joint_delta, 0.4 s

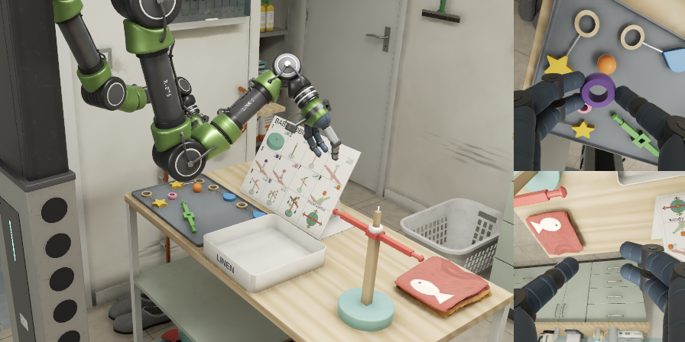R joints 8 5 121 -47 -100 -100, 513 -375 377, 35 -15 -92, 19 98 -9, 38, tips 0 -28 145, 12 27 147, -12 27 146. L joints 15 18 66 41 -85 86, 575 281 137, 1 -1 -100, 27 -96 1, 26, tips 0 22 145, 12 -22 146, -12 -21 146. Torso joints 816. Base. Camera -619 -1342 964, 62 67 -40, 75 -67 3

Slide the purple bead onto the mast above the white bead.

R500499501500500500499t500500500i500499500m500500500 L500499502500499501485t500493497i500508498m500505498 B501470372
